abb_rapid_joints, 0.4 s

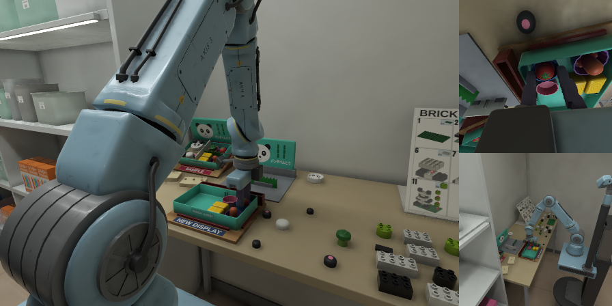R joints 2 37 9 118 -20 30 98, 507 38 47, 0 0 -100, -100 0 0, 32. Torso joints 523. Base. Camera -58 -221 367, 84 46 -30, 47 -88 -3
MoveAbsJ [1.7,37.4,8.6,117.6,-19.7,29.9,98.3], vmax, fine, tool0;
g_MoveTo 31.5;
Set_torso [523.1];
Set_base [0.0,0.0,0.0];

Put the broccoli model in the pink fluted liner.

MoveAbsJ [4.4,34.5,9.8,117.2,-20.1,33.7,93.9], vmax, fine, tool0;
